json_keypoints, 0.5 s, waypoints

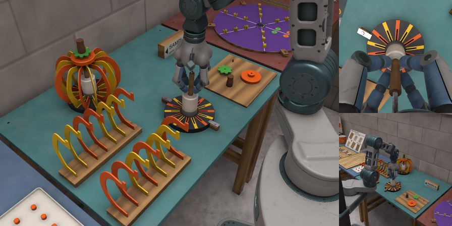R 419 -227 130, 0 2 -100, 82 -58 -1, 26, tips 0 -22 158, 23 0 157, 0 22 157, -23 0 158. Base. Camera 249 542 748, 22 -70 -69, -95 -30 1
{"arm": {"points": [419.6, -228.9, 250.0, 400.5, -213.8, 130.3, 437.7, -240.2, 129.7], "thumb": [0.0, -22.3, 157.8], "index": [22.6, 0.0, 157.3], "middle": [0.0, 22.3, 157.2], "ring": [-22.5, 0.0, 157.7]}, "base": [0.0, 0.0, 0.000]}

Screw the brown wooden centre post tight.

{"arm": {"points": [419.9, -229.1, 250.3, 398.5, -237.2, 130.3, 440.3, -218.7, 130.3], "thumb": [0.0, -22.2, 157.8], "index": [22.5, 0.0, 157.2], "middle": [0.0, 22.3, 157.1], "ring": [-22.7, 0.0, 157.6]}, "base": [0.1, 0.0, 0.000]}
